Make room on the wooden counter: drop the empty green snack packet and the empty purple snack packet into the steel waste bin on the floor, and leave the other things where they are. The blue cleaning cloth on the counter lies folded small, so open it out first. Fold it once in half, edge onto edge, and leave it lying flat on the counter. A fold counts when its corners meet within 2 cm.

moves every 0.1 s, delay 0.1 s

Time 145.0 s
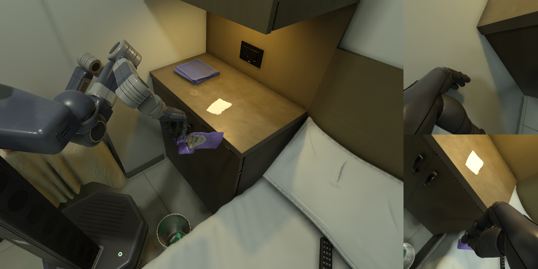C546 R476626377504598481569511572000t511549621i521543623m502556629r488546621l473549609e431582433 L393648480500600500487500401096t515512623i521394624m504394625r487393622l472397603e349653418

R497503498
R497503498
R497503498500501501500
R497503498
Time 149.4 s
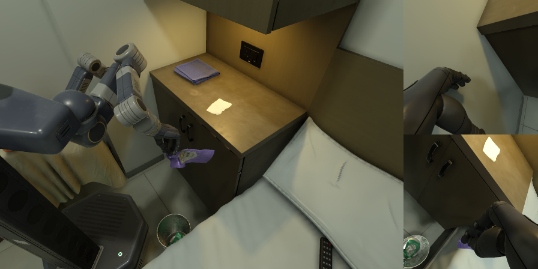C546 R468641372497598480568516572000t511549621i521543623m502556629r488546621l473549609e436584432 L393648480500600500487500401096t515512623i521394624m504394625r487393622l472397603e349653418

R497504498
R497504498
R497504498500500501500
R497505498
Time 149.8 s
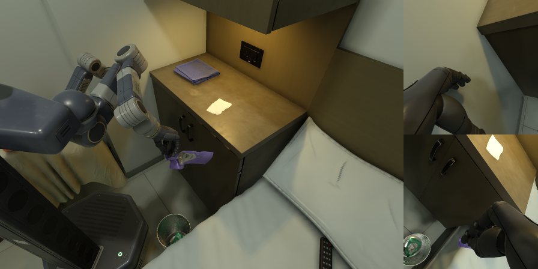C546 R468643372496598480567518572000t511549621i521543623m502556629r488546621l473549609e436585432 L393648480500600500487500401096t515512623i521394624m504394625r487393622l472397603e349653418

R497505498
R497504498500500501500
R497504498
R498503498
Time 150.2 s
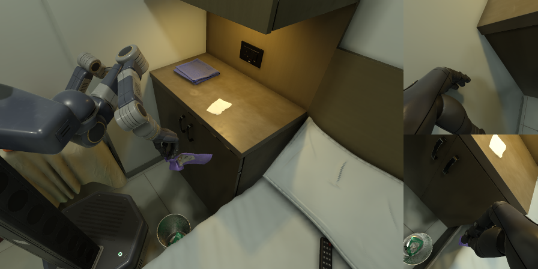C546 R467645371495598479567519572000t511549621i521543623m502556629r488546621l473549609e437586432 L393648480500600500487500401096t515512623i521394624m504394625r487393622l472397603e349653418

R498503498
R498503498500500501500
R497504498
R497504498
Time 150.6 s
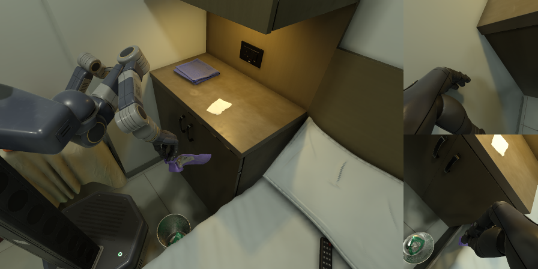C546 R466647371494598479567520572000t511549621i521543623m502556629r488546621l473549609e438586432 L393648480500600500487500401096t515512623i521394624m504394625r487393622l472397603e349653418

R497504498500499501500
R498503498
R498503498
R498504499
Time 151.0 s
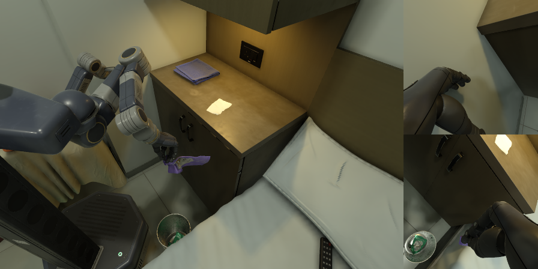C546 R465648370493598479566520572000t511549621i521543623m502556629r488546621l473549609e440587431 L393648480500600500487500401096t515512623i521394624m504394625r487393622l472397603e349653418

R498504499499500501500
R498504498
R498504498
R497504498500500501500
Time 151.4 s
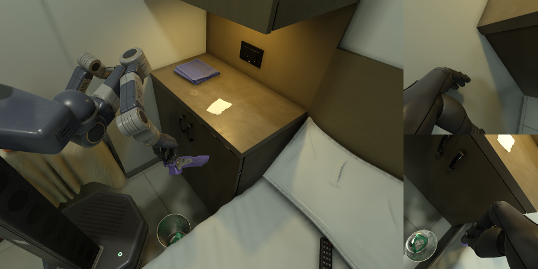C546 R465650370492597478566521572000t511549621i521543623m502556630r488546621l473549609e440588432 L393648480500600500487500401096t515512623i521394624m504394625r487393622l472397603e349653418

R496505498
R496505498
R495507497500499502500e502500500
R495508497
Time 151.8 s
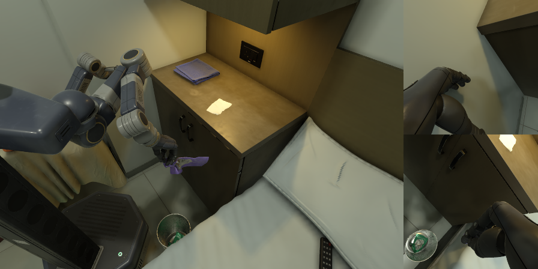C546 R465652370493597478565521573000t511549621i521543623m502556630r488546621l473549609e440588431 L393648480500600500487500401096t515512623i521394624m504394625r487393622l472397603e349653418

R495508497
R494508497499500503500
R493508497
R493509497
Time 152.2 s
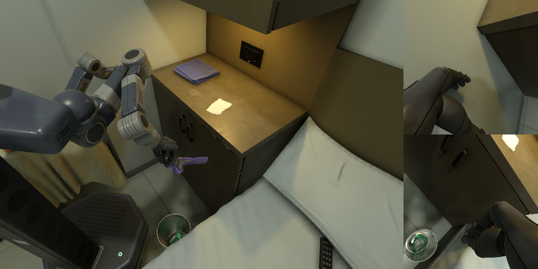C546 R465653370493597478564522574000t511549621i521543623m502556629r488545621l473548609e441589431 L393648480500600500487500401096t515512623i521394624m504394625r487393622l472397603e349653418

R493510497499500504500
R492510496
R492510496
R492510496
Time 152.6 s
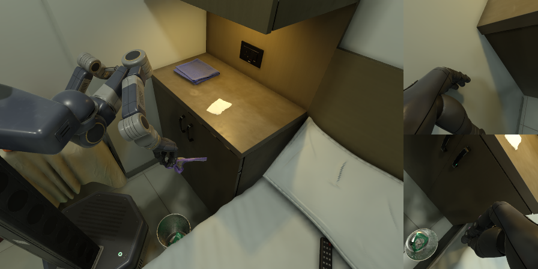C546 R465655369493597477563522574000t511549621i521543623m502556629r488545621l473548609e441590431 L393648480500600500487500401096t515512623i521394624m504394625r487393622l472397603e349653418

R492510496499501505500
R492510496
R492510496
R492511496499500505500
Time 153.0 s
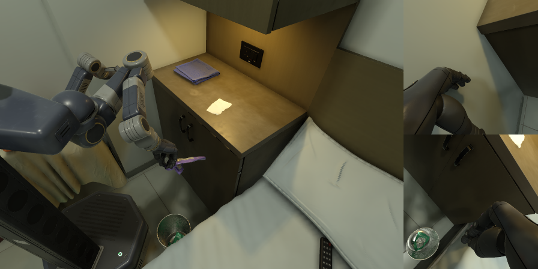C546 R464657369492597476563523574000t511549621i521543623m502555629r488545621l473548609e442591431 L393649480500600500486500401096t515512623i521394624m504394625r487393622l472397603e349653418

R492511496
R492511497
R492511497499500505500
R492510497
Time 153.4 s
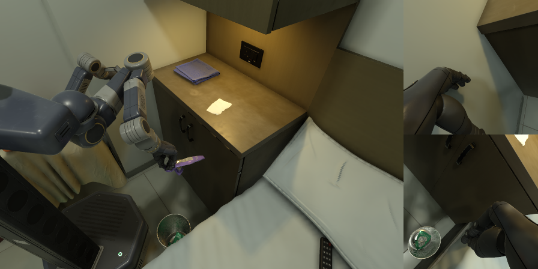C546 R463659369491597476562525574000t511549621i521543623m502555629r488545620l473548609e443592431 L393648480500600500487500401096t515512623i521394624m504394625r487393622l472397603e349653418

R493510497
R493511497
R493512497499500505500
R493513497
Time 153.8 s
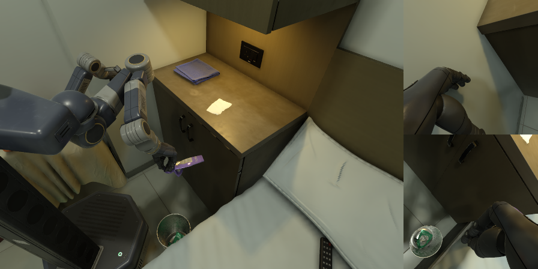C546 R463660368490596475562526574000t511549621i521543623m502555629r488544620l473548609e443594431 L393648480500600500487500401096t515512623i521394624m504394625r487393622l473397603e349653418

R493512497499499505500
R493511497
hold
hold
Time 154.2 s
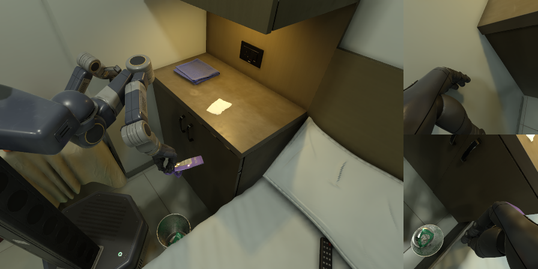C546 R462662368489596474561527575000t511549621i521543623m502555629r488544620l473548609e443595431 L393648480500600500487500401096t515512623i521394624m504394625r487393622l473397603e349653418

R495507498
hold
hold
hold
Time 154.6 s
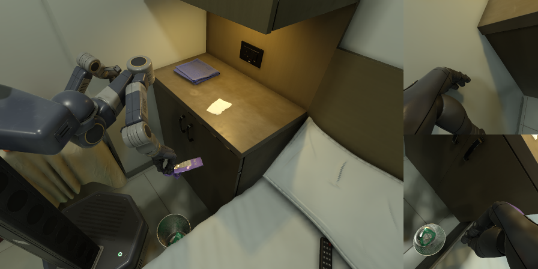C546 R461663368488596474560528575000t511549621i521543623m502555629r488544620l473548609e444595431 L393648480501600500487501401096t515512623i521394624m504394625r487393622l473397603e349653418

Ll499497499
hold
Ll499497498
hold
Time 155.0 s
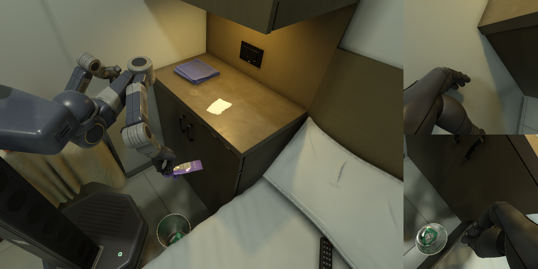C546 R461664367486595474560529575000t511549621i521543623m502555629r488545620l473549609e444596431 L393648480500600500487500401096t515512623i521394624m504394625r487393622l472397603e349653418

Ll499497498
Ll499497498
Ll498496498
Ll498496498
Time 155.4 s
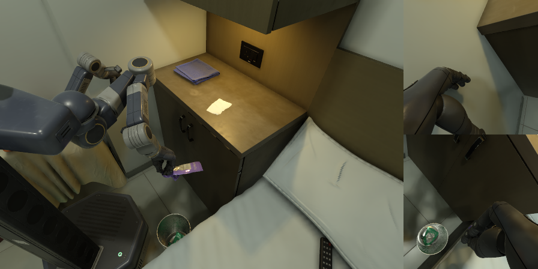C546 R461664367486595474560529575000t511549621i521543623m502555629r488545621l473549609e444596431 L393648480500600500487500401096t515512623i521394624m504394625r487393622l472395601e349653418

hold
R499500499 Ll499500500
hold
Ll500501500
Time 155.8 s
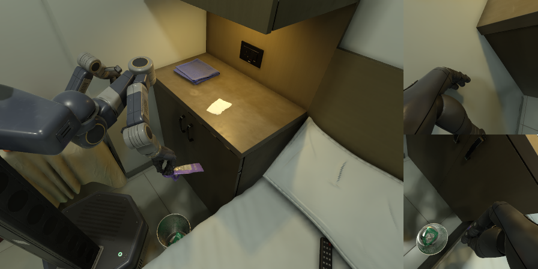C546 R461664367486595474560529575000t511549621i521543623m502555629r488545621l473549609e444596431 L394648480500600500487500401096t515512623i521394624m504394625r487393622l472395602e349653418

R499500500 Ll499500500
Ll499499499
Ll499497498
Ll499498499
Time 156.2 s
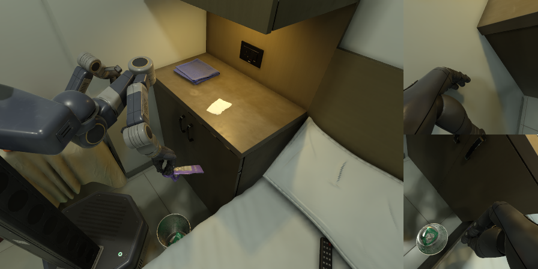C546 R461664368486595474560529575000t511549621i521543623m502555629r488545621l473549609e444596431 L393648480500600501486501401096t515512623i521394624m504394625r487393622l472396602e349653418

Ll498497498
Ll499501501
Ll499499499
hold
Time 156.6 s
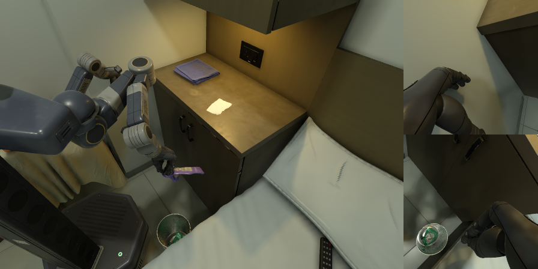C546 R461664368486595474560529575000t511549621i521543623m502555629r488545621l473549609e444596431 L393648480500600501487501401096t515512623i521394624m504394625r487393622l472395602e349653418

Ll500501500
hold
Ll501506503
Ll500501501
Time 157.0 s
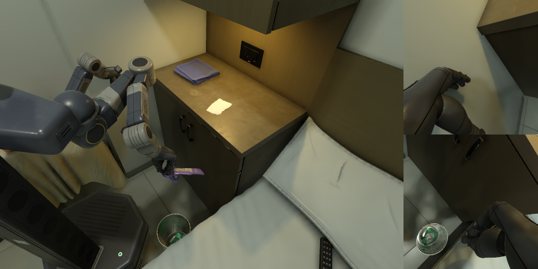C546 R461664368486595474560529575000t511549621i521543623m502555629r488545621l473549609e444596431 L393648480500600500487500401096t515512623i521394624m504394625r487393622l472397602e349653418

Ll500499500
hold
hold
hold
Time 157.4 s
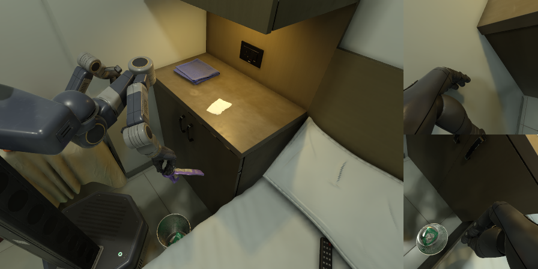C546 R461664368486595474560529575000t511549621i521543623m502555629r488545621l473549609e444596431 L393648480500600500487500401096t515512623i521394624m504394625r487393622l472396602e349653418

hold
hold
hold
hold
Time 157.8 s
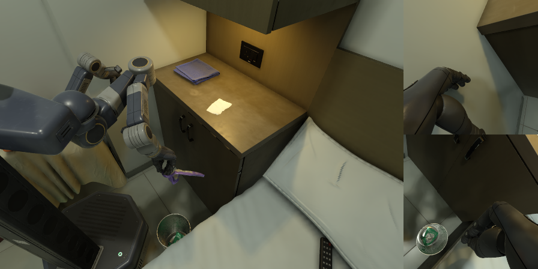C546 R461664368486595474560529575000t511549621i521543623m502555629r488545621l473549609e444596431 L393648480500600500487500401096t515512623i521394624m504394625r487393622l472396602e349653418

hold
hold
hold
hold
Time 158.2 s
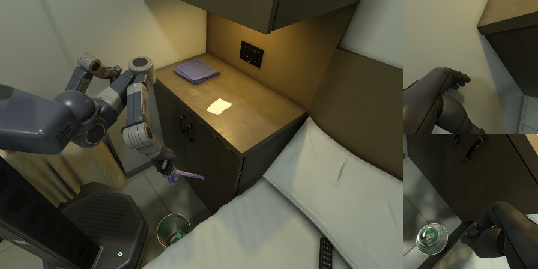C546 R461664368486595474560529575000t511549621i521543623m502555629r488545621l473549609e444596431 L393648480500600500487500401096t515512623i521394624m504394625r487393622l472396602e349653418

hold
hold
hold
hold
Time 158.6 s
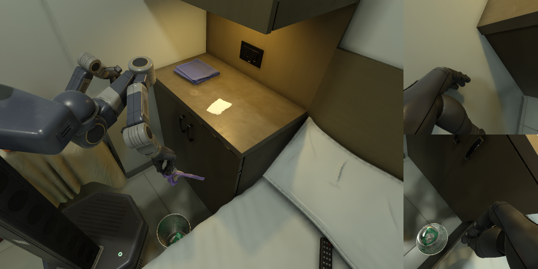C546 R461664368486595474560529575000t511549621i521543623m502555629r488545621l473549609e444596431 L393648480500600500487500401096t515512623i521394624m504394625r487393622l472396602e349653418

hold
hold
hold
hold
hold
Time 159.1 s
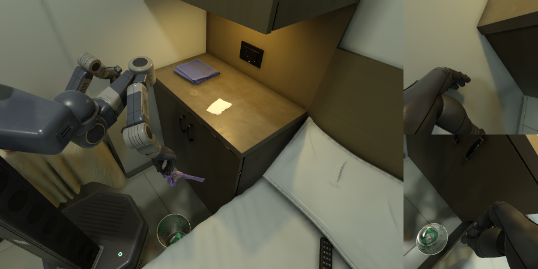C546 R461664368486595474560529575000t511549621i521543623m502555629r488545621l473549609e444596431 L393648480500600500487500401096t515512623i521394624m504394625r487393622l472396602e349653418

R498501498
R497502498500500501500e501498499
R497503497
R497503498500499501500
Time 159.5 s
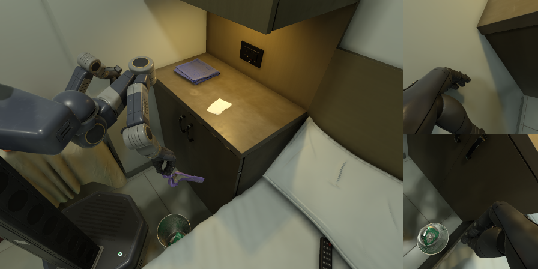C546 R460665367485595474560530575000t511549621i521543623m502555629r488545621l473549609e445595431 L393648480500600500487500401096t515512623i521394624m504394625r487393622l472396602e349653418

R497503497
R497503497
R497503497500500501500
hold
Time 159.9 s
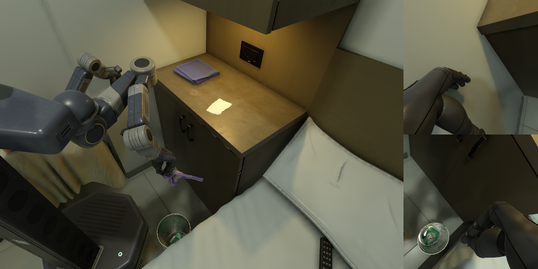C546 R460666367485595474558530575000t511549621i521543623m502555629r488545621l473549609e446596430 L393648480500600500487500401096t515512623i521394624m504394625r487393622l472396602e349653418

R496503497499500502500
R496503497
R495504497
R495504497
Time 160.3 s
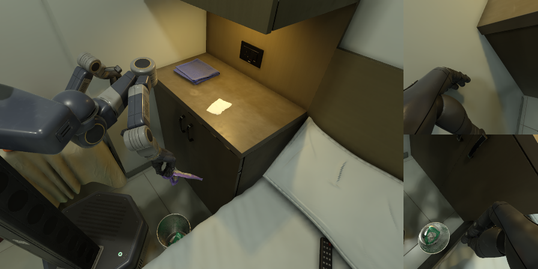C546 R460666366485595473558531575000t511549621i521543623m502555629r488545621l473549609e446596430 L393648480500600500487500401096t515512623i521394624m504394625r487393622l472396602e349653418

R494505497500500502500
R494505497
R494505497500500503500
R494504497
